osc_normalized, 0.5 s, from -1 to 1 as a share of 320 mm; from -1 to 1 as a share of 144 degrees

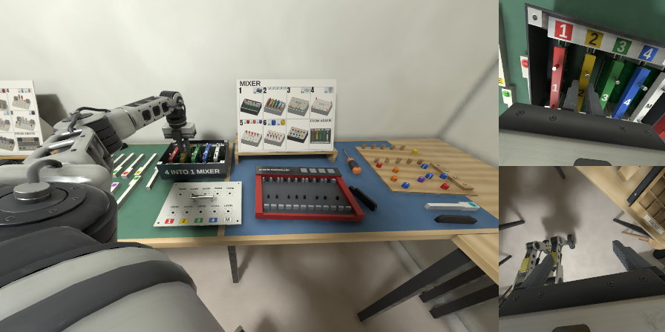R 294 -405 248, 0 0 -100, 0 -100 0, 110. L 390 646 80, 1 1 -100, 67 -75 0, 14. Base. Head 40 37. Camera 106 56 457, 61 51 -61, 64 -77 0

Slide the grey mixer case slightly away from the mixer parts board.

[0.000, 0.000, 0.000, 0.000, 0.000, 0.000, -1.00, 0.000, 0.000, 0.005, 0.000, 0.000, 0.000, 0.38, 0.000, 0.000, 0.000, 0.000, 0.000]
